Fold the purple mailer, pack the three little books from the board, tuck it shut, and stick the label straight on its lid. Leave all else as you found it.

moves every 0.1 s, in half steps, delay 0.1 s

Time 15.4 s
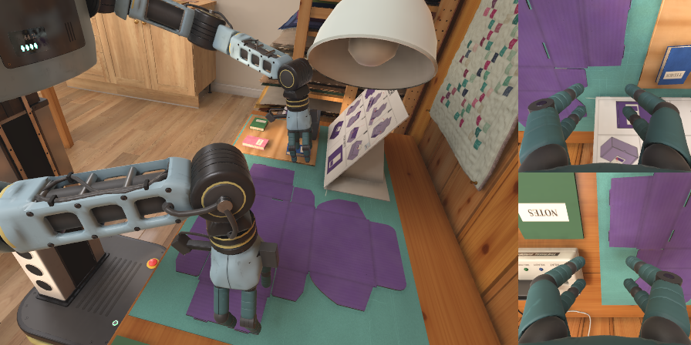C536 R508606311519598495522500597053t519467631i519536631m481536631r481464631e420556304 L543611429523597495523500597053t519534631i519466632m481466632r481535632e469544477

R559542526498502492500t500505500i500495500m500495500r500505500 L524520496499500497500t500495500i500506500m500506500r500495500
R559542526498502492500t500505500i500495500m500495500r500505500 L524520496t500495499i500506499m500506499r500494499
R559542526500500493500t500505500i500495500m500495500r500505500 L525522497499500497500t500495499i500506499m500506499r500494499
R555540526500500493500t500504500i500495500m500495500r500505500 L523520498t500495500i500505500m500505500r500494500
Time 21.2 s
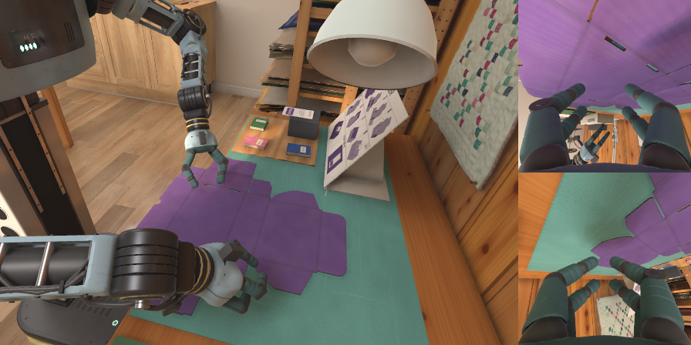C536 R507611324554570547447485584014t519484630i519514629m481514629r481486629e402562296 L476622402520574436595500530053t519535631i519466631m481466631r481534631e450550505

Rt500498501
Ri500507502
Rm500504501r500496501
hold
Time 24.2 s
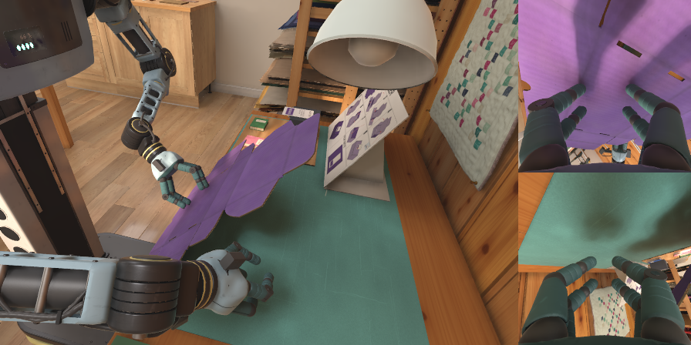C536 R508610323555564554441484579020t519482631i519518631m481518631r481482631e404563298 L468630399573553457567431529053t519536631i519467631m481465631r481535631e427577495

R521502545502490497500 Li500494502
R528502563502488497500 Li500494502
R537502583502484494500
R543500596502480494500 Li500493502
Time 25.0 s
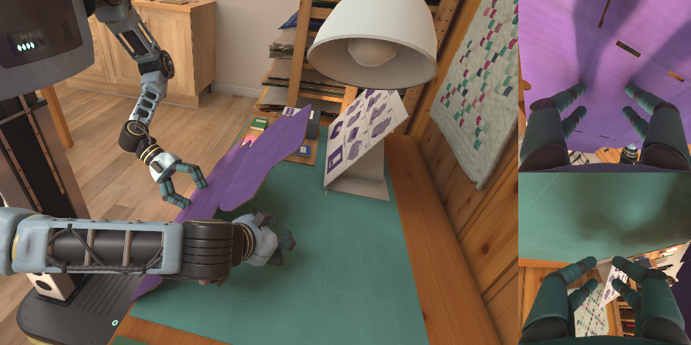C536 R519610349548559565427486567020t519482631i519518631m481518631r481482631e417565310 L468631399575551458564429530052t519535631i519467632m481465631r481535631e425578494

Li500492501
Li500492501
R503502499 Li500491501
Lt500497500
Li500491500
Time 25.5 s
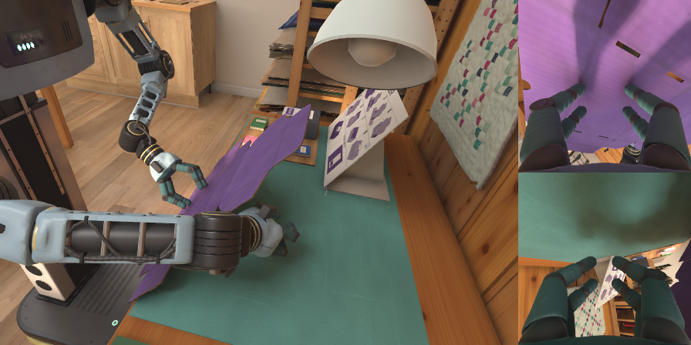C536 R520610351547559566426486566020t519482631i519518631m481518631r481482631e420565313 L468631399575551458564429530052t519534631i519466632m481465631r481535631e425578494

R504504500
R507504500 Li500491500
R507504500 Lt501498500
Li500491501
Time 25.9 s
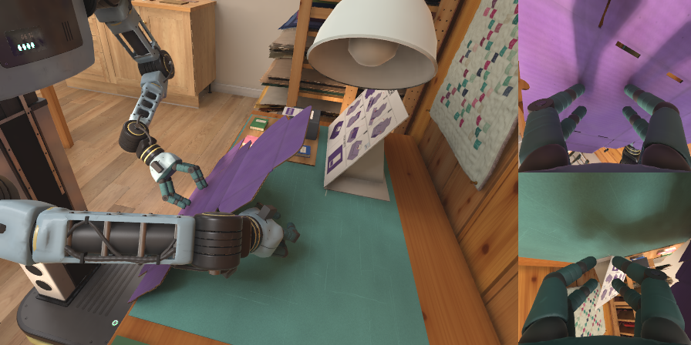C536 R520610351547559566426486566020t519482631i519518631m481518631r481482631e420565313 L468631399575551459564429530052t518534631i519466631m481465631r481535631e425578494

Lt501499500
Li500490501
hold
L515512502499502502500
L517510504495508511500t501500500
L520508506492514523500
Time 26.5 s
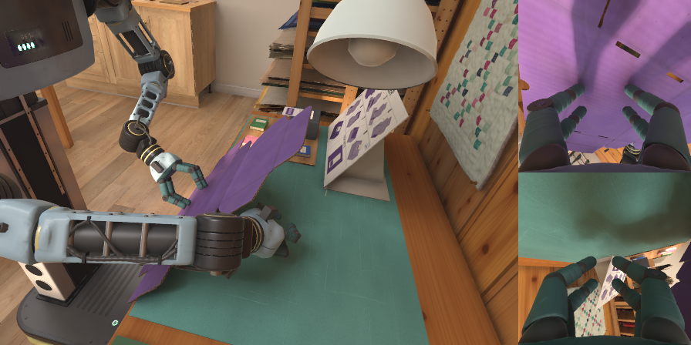C536 R521610351547559566426486566020t519482631i519518631m481518631r481482631e420565314 L468631399575551458565430529052t519534631i519466631m481465631r481535631e426578494

L522506507488518533500
L522506507486518536500t501500501
L522506507484518537500i500489502
L521506504481516538500
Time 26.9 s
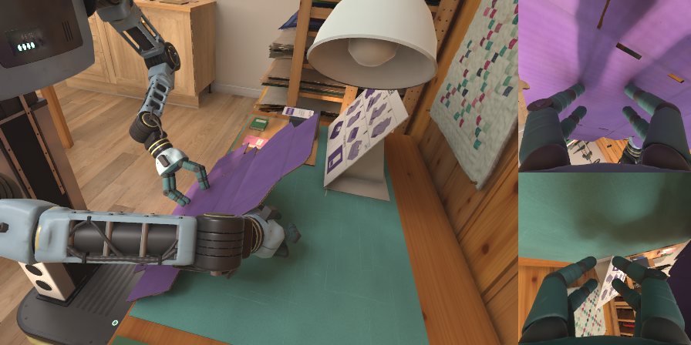C536 R521610351547559566426486566020t519482631i519518631m481518631r481482631e420565314 L469630400562560449578443526052t519534630i519465631m481465631r481535631e430572500

L521508504480516539500
L519508503480514539500t501502502
L519510503479512541500t501503502
L518510502478510543500t501504502i500491500
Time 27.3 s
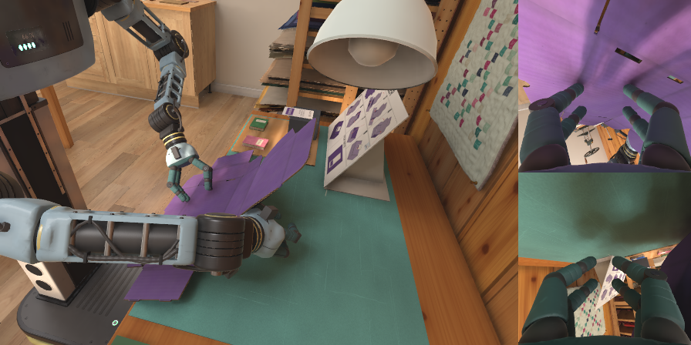C536 R521610352547558566426486565020t519482631i519518631m481518631r481482631e420565314 L470629401543565438590463523052t518532631i519464632m481465631r481535631e436564505

L517514499478508543500t501505502
Ri500501500 L517516499479506541500t501506501i500492499
R499504502498496499500 L514516500483504534500i500493499
R494508506498492499500t500498500i500502500m500502500r500498500 L512516500487502525500t501506501
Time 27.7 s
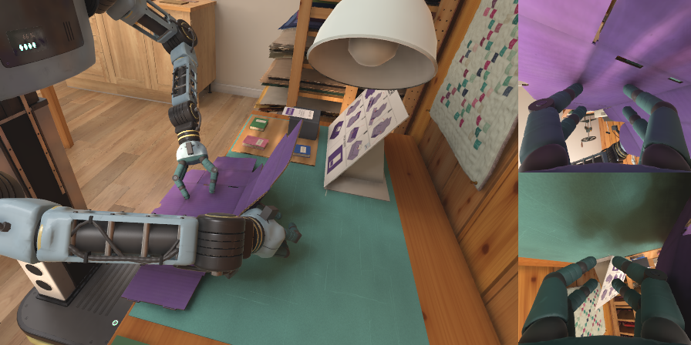C536 R521610352547558566426486565020t519482631i519518631m481518631r481482631e420565314 L472629401525565428597488522054t518533631i519463632m481465631r481535631e444557506

R483520520497478501500i500502500 L508516498t501507501i500495500
R470528533497468501500i500502500m500502500r500498500 Lt502507501i500496500
R455526545494462501500m500502500 L499516497500500504500i500498500
R442518546492464502500 Lt502506500
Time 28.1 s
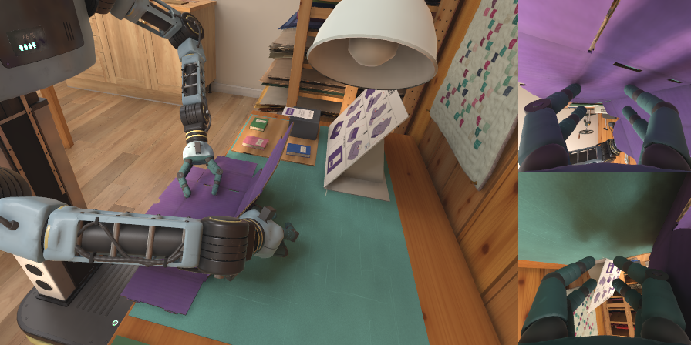C536 R519613354540559570419487557024t519480631i519520631m481519631r481480631e422565316 L474629401518563424598499522058t518534632i519461631m481465631r481535631e448552505

R430506543489468502500 Li500499501
R420502537488474504500e462512464 L501516498i500500501
R417504533485482505500i500502500e455510459 Li500500501
R420514529485488505500e454510461 Li500500501
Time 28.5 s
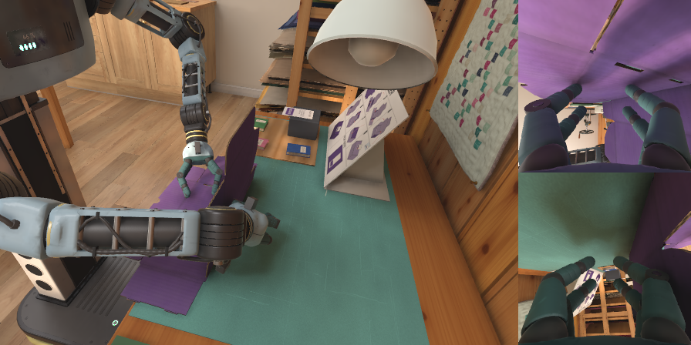C536 R507615362525563573410488541024t519480631i519520631m481521631r481480631e419566314 L473629401517563424598499521058t518536631i519462631m481465631r481535631e449552504

R430520524487494506500 Lt503505501i500501501
R440524519488496504500
R453524515491498504500i500502500 Li500502501
R467522510492500502500i500502500 Lt503504500
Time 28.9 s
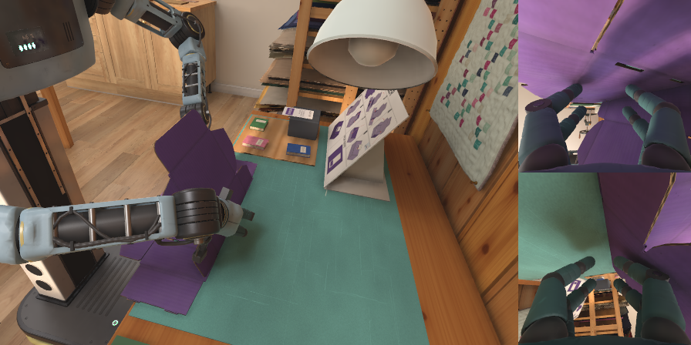C536 R495618367519570568408489537024t519480631i519520631m481521631r481480631e412568308 L473629401517563424598499521058t518536631i519462631m481465631r481535631e449552504

R481516507 Li500503501
Ri500503501
R497506501499500502500i500505501 Lt503503500i500503501
Ri500506502 Lt501498500i500505500m500505499r500495499
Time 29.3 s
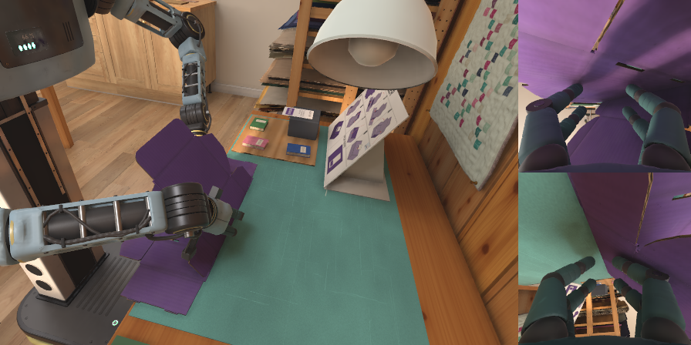C536 R490620368519573566408490538022t519480631i519518630m481521631r481480631e409569307 L473629401517563424598499521058t518537631i519463631m481465631r481535631e449552504

Ri500507502 Lt500494499i500509499m500510498r500490498
Lm500509499r500491499
Ri500508503
Ri500509503 Lt501494500
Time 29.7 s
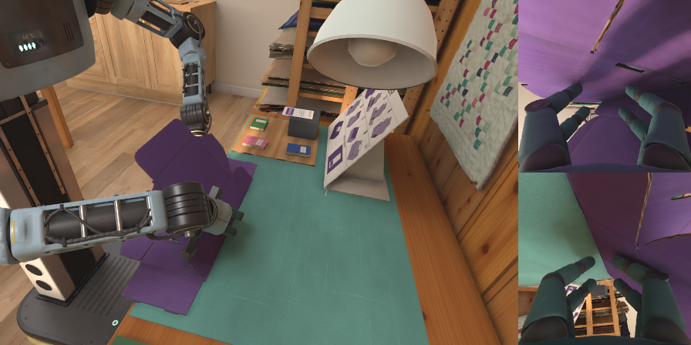C536 R490620368518573566408489537022t519480631i519518630m481521631r481480631e409569307 L473629401517563424598500521058t518536630i519462631m481472630r481528630e449552504

Lt501496500i500508500m500499500r500502500
Ri500509502 Lt501497500i500507500m500497500r500504500
Ri500509502 Lt501498501i500505501m500495501r500505501
Ri500510502 Li500504501m500495501r500506501
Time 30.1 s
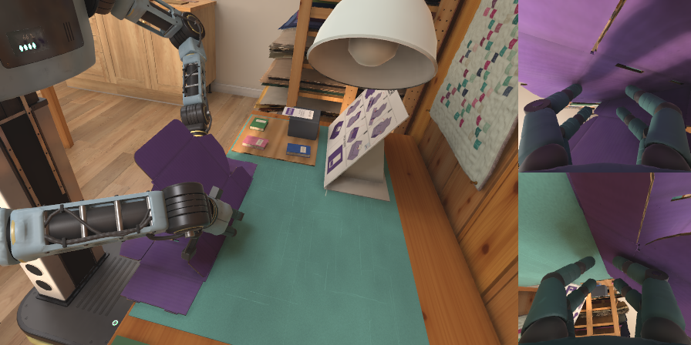C536 R490620368518573566408489537023t519480631i519518631m481521631r481480631e409569307 L473629401517563424598500522058t517536630i519462630m481473630r481526630e449552504

Lt501499501
Ri500511502 Li500503500m500497500r500505500
hold
Lm500498500r500504500
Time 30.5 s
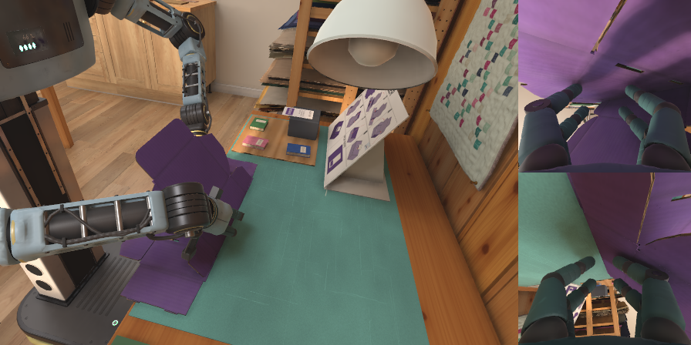C536 R490620368518573566408489537023t519480631i519519631m481521631r481480631e409569307 L473629401517563424598500522058t517536631i519462630m481468631r481530631e449552504

Ri500512503 Lt501500500i500502501
R507500497503500499500
R536484488511500498500 Lm500499500
R569470478517502496500i500512502 Lr500503500
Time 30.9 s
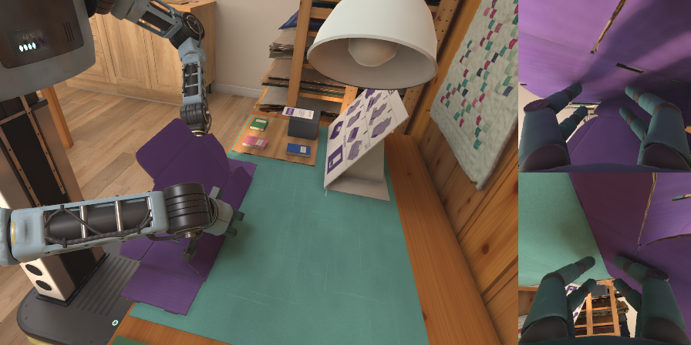C536 R491620368518573566408489537025t519480631i519520631m481521631r481480631e409569307 L473629401517563424598500522058t517536631i519462630m481467631r481531631e449552504

R593466469520508494500 L501514498
R598476465519514493500i500504500
R596490462517520492500i500499500
R586502455515526495500i500497499 Li500503501
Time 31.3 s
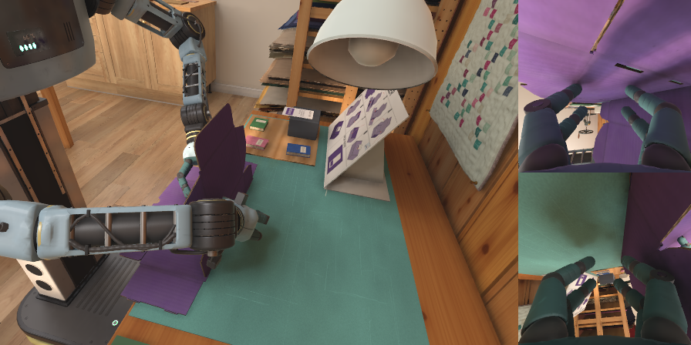C536 R506615363523565573409488540035t519480631i519530633m481521631r481480631e417567312 L474629401517563424598500522058t517535630i519462631m481467631r481533631e449552504

R568514439513534499500i500495499 Lm500501500r500499500
R546520420511538502500t500499500i500495499m500501500r500499500 Lt501499501
R525518402505538503500i500495499 Li500504501
R508512387502534504500t500497500i500497499m500502500r500497500 Li500504500m500501500
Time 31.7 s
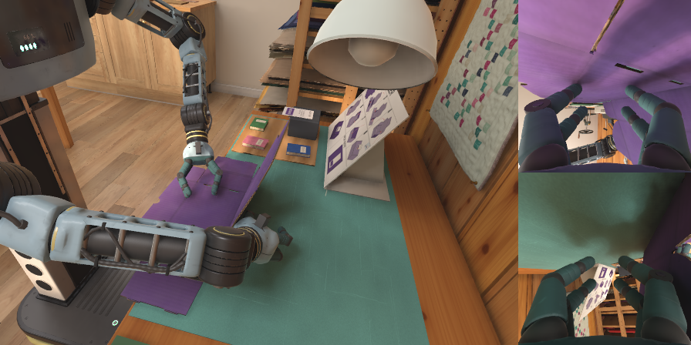C536 R517617352537559572418484555031t519479631i519526632m481521631r481479631e423565317 L474629401517563424598500522058t517535631i519462631m481467631r481533631e449552504

R495506374500528504500t500498500
R485504367500524504500t500496500i500501499m500504500r500496500 Lt501500500i500503500
R476502373496518502500e469488452 Lm500499500r500501500
R467500391494516501500t500496500i500504500m500505500r500495500e460494451 L501512498
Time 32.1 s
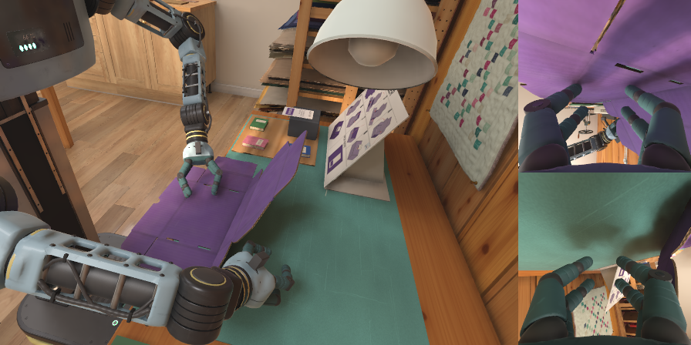C536 R516618331547560565428482568032t519476631i519524631m481524631r481476631e419564311 L474629401517563424598500522058t517535631i519462630m481468631r481533631e449552504

R459498426493510500500t500497500e450500452 L501508498
R449494460493504500500t500495500i500505500m500505500r500495500 L501498498504500500500i500502501
R442486487490496501500i500504500 L502484497509500501500
R433480497489490502500t500494500i500506500m500506500r500494500 L502470497512500503500
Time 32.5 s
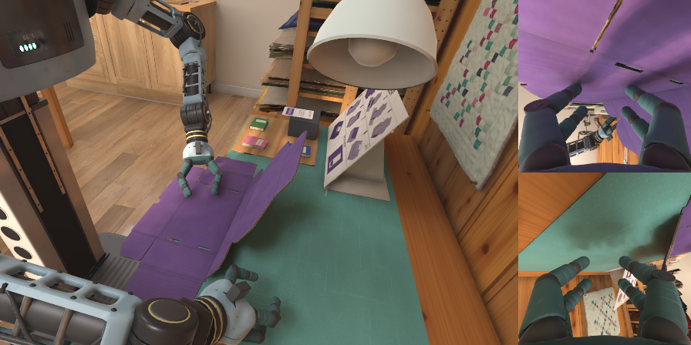C536 R509618318550563560432485572041t519471631i519528631m481528631r481472631e411564303 L474629401517564425598500522058t517535631i519462631m481467631r481533631e449552504

R426474505488486504500t500496500m500504500 L499468497512500503500t501499500i500503500
R420474506486482503500t500495500i500506500m500506500r500494500 L494476501511498502500i500501500
R422476507487480506500t500496500 L490488505507496500500i500502500m500499500r500501500
R425482509486480507500t500494500i500506500m500506500r500494500 L485496509503494499500i500501500m500501500r500499500
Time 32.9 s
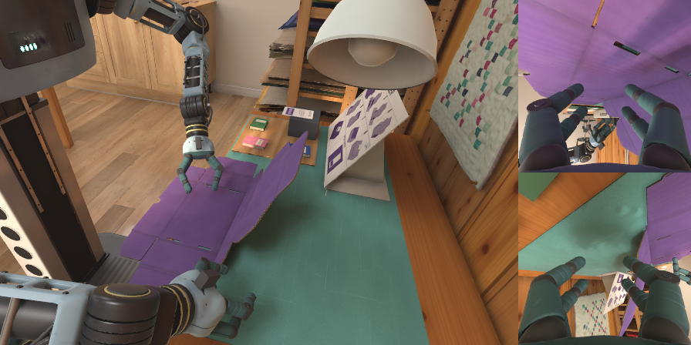C536 R497614318544568558427489568052t519466631i519534631m481534631r481466631e399563295 L474625401516570430597500523055t519535631i519464631m481467631r481533631e452548504

R428490516488478511500t500496500 L480500516500492500500t500495500i500507499m500507499r500493499
R431494527486474515500t500495500i500506500m500506500r500494500 L474502519498490499500t500496500i500504500m500502500r500498500
R428498542484470521500 L471502524498488499500t500491499i500514498m500513498r500486498
R428496556484468525500t500495500i500506500m500506500r500494500 L465504525497488498500t500498500i500503500m500501500r500499500
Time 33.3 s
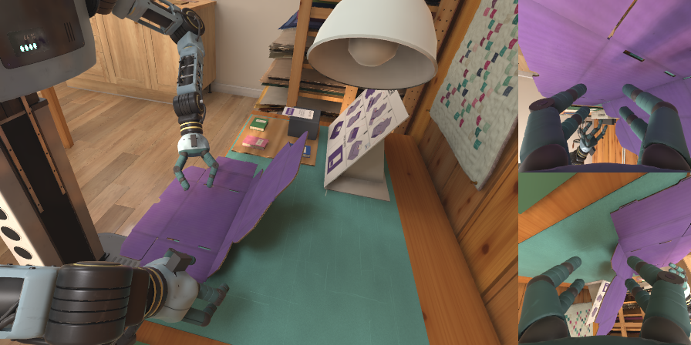C536 R484612322532576557420490559063t519460631i519539631m481539631r481461631e391559290 L470624403520570431596500527046t519531631i519468631m481470631r481530631e448549507

R428498568483466530500t500496500 L461504527497488498500t500494499i500509498m500510498r500490498
R434498577482466531500t500494500i500506500m500506500r500494500 L456506529497486498500t500500501i500500501m500499501r500501501
R441498581480464532500 L452504526494486498500t500497500i500505500m500505500r500495500
R453498581480466532500t500495500i500506500m500506500r500494500 L451506525494484498500t500501501i500498501m500498501r500502501
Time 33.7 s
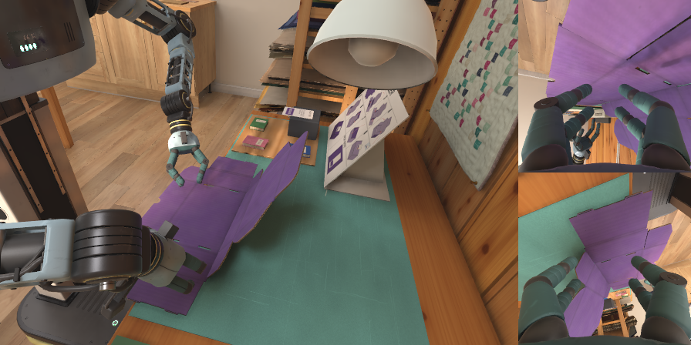C536 R472612333508585553412481544074t519455631i519545631m481545631r481455631e392557289 L464625408525569432594499535035t519526631i519475630m481476630r481523630e440552512

R467498578481468530500 L450506523494484498500t500494499i500508499m500508499r500492499
R480498575482472529500t500495500i500506500m500506500r500494500e574510540 L450508518494484498500t500499500i500499500m500499500r500501500
R490500572482474524500 L451506514495484497500t500493499i500510498m500510498r500490498
R496502566483476523500t500494500i500506500m500506500r500495500 L452506508495484497500t500500501i500499501m500498501r500501501
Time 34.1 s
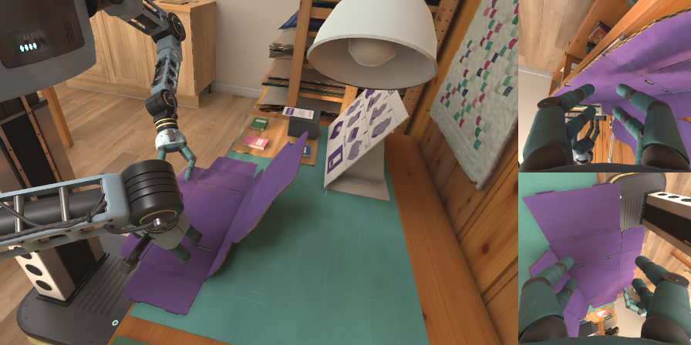C536 R466612346484589542410469531085t519450631i519550631m481551632r481449632e402559294 L456626411532566432590500543029t519523630i519478630m481479630r481521630e431554516

R497504564483476520500 L451508502495484497500t500494499i500509498m500509498r500491498
R501506562484478521500t500494500i500506500m500505500r500494500 L447508497493484496500t500500501i500498501m500497501r500502501
R502508563485478519500 L442512494493484496500t500494498i500508498m500508498r500492498
R503510562485478519500t500495500i500506500m500505500r500494500 L440514493492482495500t500501500i500497501m500497501r500503501
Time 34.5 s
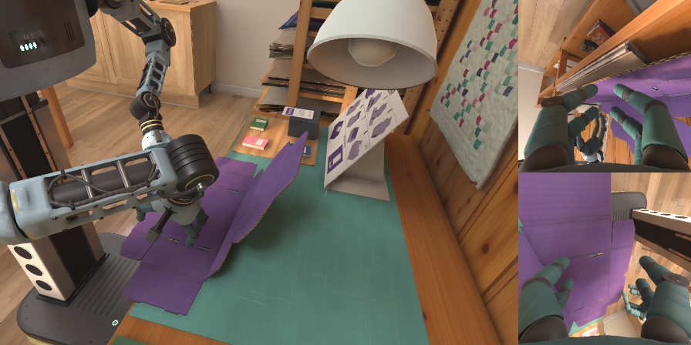C536 R465613357467589530411460522097t519443631i519556631m481556632r481444632e415561303 L448628412540563434586500552021t519520631i519483630m481483630r481516630e423558517

R505512563486478517500i500504500 L443516489492482495500t500494498i500508498m500508498r500492498
R508514562486480517500t500495500i500505500m500506500r500495500 L445518489492482495500t500499502i500499502m500498502r500502502
R512516560486480517500 L455524488491484492500t500494499i500509497m500509497r500491497
R514518559488480516500t500495500i500505500m500506500r500495500 L464534489489484491500t500500502i500498502m500498502r500503502
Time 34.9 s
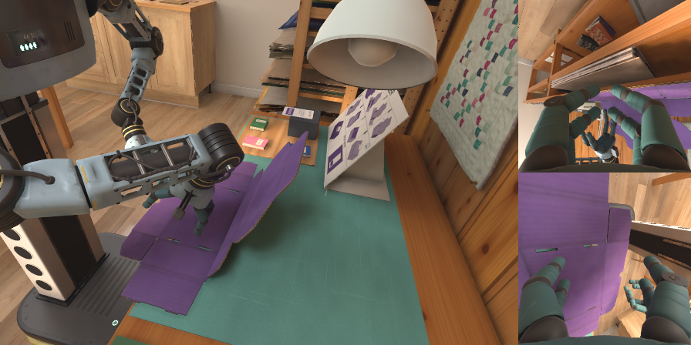C536 R467616367454587518414451514108t519438631i519562631m481562632r481438632e426561316 L438630410549559435580500560014t519516630i519486630m481486630r481513630e413563515

R519520560488482516500 L474554488488488490500t500495499i500508498m500508498r500492498e462540466
R519518555489484514500 L483566489488490490500t500501501i500496502m500496502r500505502
R514510537 L488552492
hold
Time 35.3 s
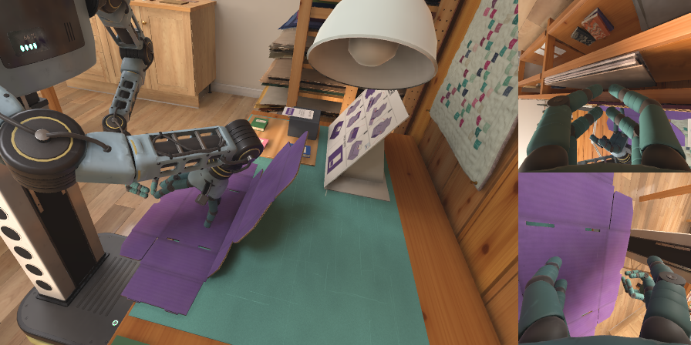C536 R470619377443582507418443508112t519434631i519566631m481566631r481434631e435559334 L435639409557551435575500566009t519513631i519489630m481489630r481511630e405570509

R501500503500498500500
hold
hold
hold
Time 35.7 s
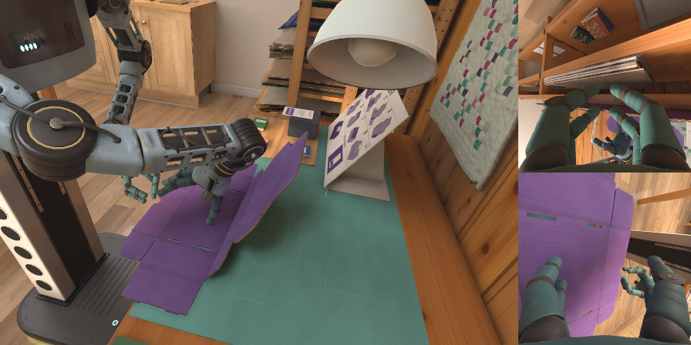C536 R470619378443582505419442507112t519434631i519566631m481567631r481434631e437557339 L434641408557550435575500567014t519515631i519485631m481485631r481515631e404572508

hold
hold
R496498500
R494496498 L499500497
hold
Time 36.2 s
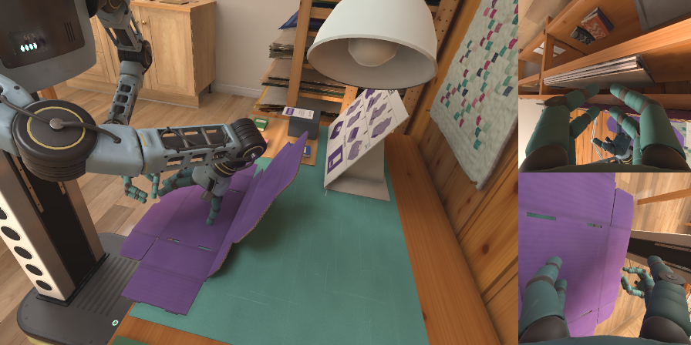C536 R470619378443582505419442508112t519434631i519566631m481567631r481434631e437557339 L434641408557550435575500567014t519515631i519485631m481485631r481515631e404572508

R495498497
hold
hold
hold
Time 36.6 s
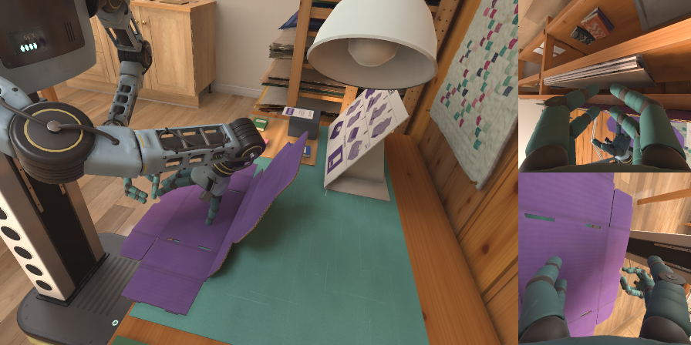C536 R470619378443582505419442508112t519434631i519566631m481567631r481434631e436558338 L434641408557550435575500567014t519515631i519485631m481485631r481515631e404572507

R496516500500502500500 L510522492500502500500
R494530498500504500500 L523540486500504500500
R495540497 L540538483
R496534495 L549518484
R498524496 L546490491500502500500
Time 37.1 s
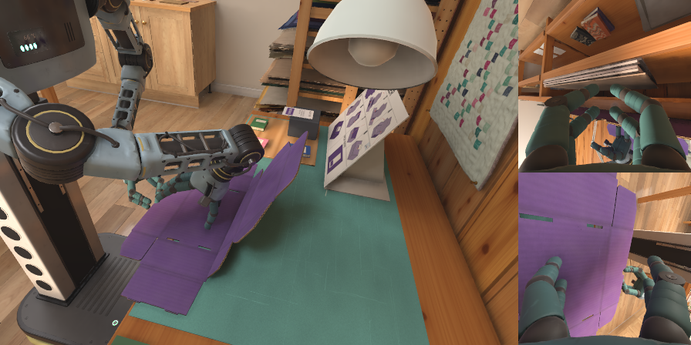C536 R469623378442582506419442509112t519434631i519566631m481567631r481434631e436559339 L438646406557550434576500565014t519515631i519485631m481485631r481515631e405574504

Rr500498499 L542466498
R494518498t500497499r500496498 L535436501503498502500
Rr500495498 L535414497507492504500
Rt500496499r500495498 L537408486512484510500
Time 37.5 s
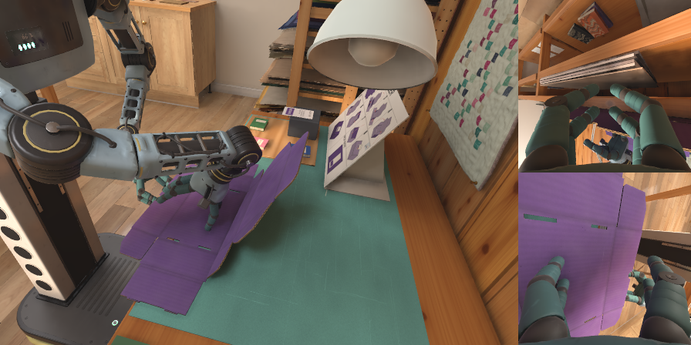C536 R470624378446584506417445509112t519437632i519566631m481567631r481437632e435559339 L444642406556550434576500565014t519515631i519485631m481485631r481514631e408573506

Rt500495498 L539416480518478516500
Rt500494498r500494498 L546432477521478523500r500502500
R492516497502500508500t500493497r500493497 L554448475524480525500
Rt500493497r500492497 L563464476525482528500r500503501e558528449
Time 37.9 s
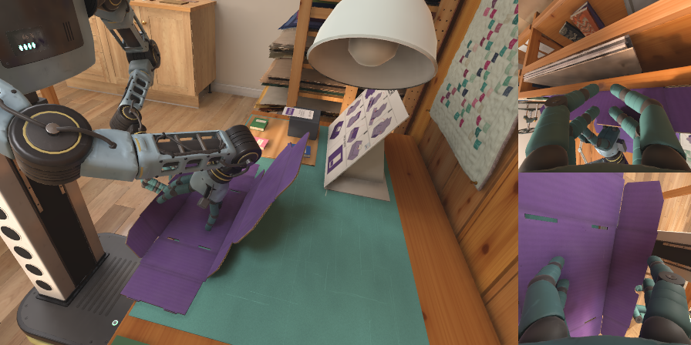C536 R470624378446584506416446510112t519437632i519566631m481567631r481437632e435559338 L451628404559560446568500574014t519515631i519485631m481485631r481514631e412573506

Rt500493497 L563476479524484529500
Rt500492497r500492497 L560486481522486528500r500505502
Rr500491497 L553494484518488524500
L538498489514492516500r500507502
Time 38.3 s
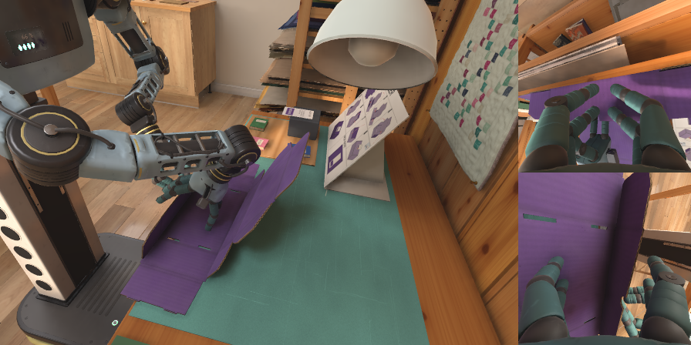C536 R470624378447584506416446510112t519436632i519566631m481567631r481436632e435559338 L460624400552575460560501580014t519515631i519485631m481485631r481512630e421577498

Rt500491496r500491496
Rr500490496 L509500496502498504500r500507502
L506502499
R495516497t500491496r500490496 Lr500507503
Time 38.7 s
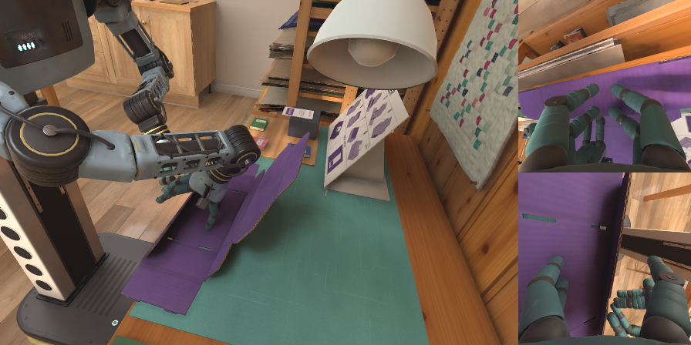C536 R470624378447584506416446510112t519436632i519566631m481567631r481436632e435559338 L464623399548581466557500582014t519515631i519485631m481485631r481514630e425579493

Rt500491496r500490495 L500502500r500507503
Rr500489495 L479502508499506497500r500507503
L458500514496512495500r500507502
R495520497500500504500r500489495 L458502514496514495500
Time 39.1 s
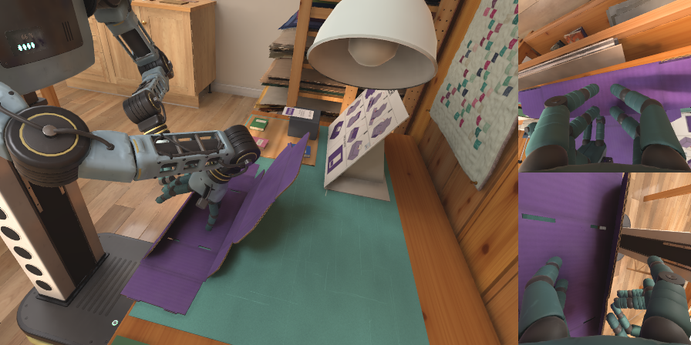C536 R469624378447584506416446510112t519434631i519566631m481567631r481435632e435559338 L464623399549580466558500582014t519515631i519485631m481485631r481516632e425579493

R492524497499500497500 L474502507
R490530496498500485500 Lr500503500
R486534496497500475500r500488495 Lr500501500
R485538498495500466500r500488494 L503502499
